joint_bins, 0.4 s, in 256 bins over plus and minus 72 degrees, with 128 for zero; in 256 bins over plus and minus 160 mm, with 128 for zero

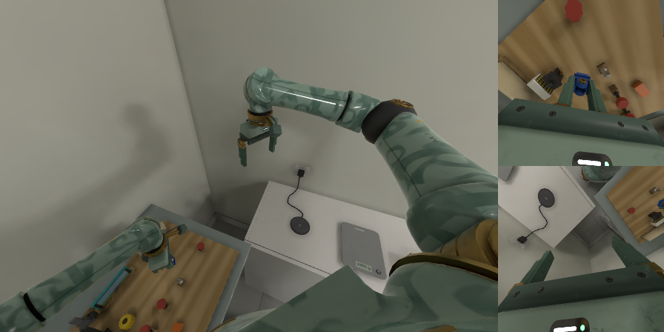R joints 88 44 -81 94 131 -122 -101, 475 -242 1268, 0 -1 -100, -23 97 -1, 110. L joints 47 28 -78 86 80 -93 -5, 405 134 962, 0 -1 -100, -100 1 0, 24. Torso joints 561. Base. Camera 93 -35 1606, 68 -31 -67, -41 -91 0

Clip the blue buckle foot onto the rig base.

129 127 127 129 128 128 130 255 128 129 128 129 128 129 128 0 128 122 138 134
